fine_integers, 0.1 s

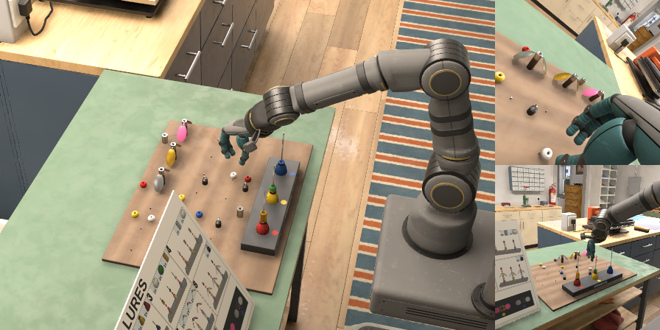R 505 -14 75, -1 0 -100, 87 -50 -1, 22, tips 13 22 105, 20 57 105, 5 57 105. Base. Camera 215 1253 1232, 15 -72 -67, -97 -23 3
50542,-1441,7479,-27173,-15681,84,2234,1303,2179,10469,2001,5691,10524,498,5656,10538,0,0,0

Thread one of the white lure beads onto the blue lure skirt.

51135,-1836,6561,-27275,-15648,6,2284,1308,2187,10469,1999,5623,10525,496,5661,10535,6,6,-1
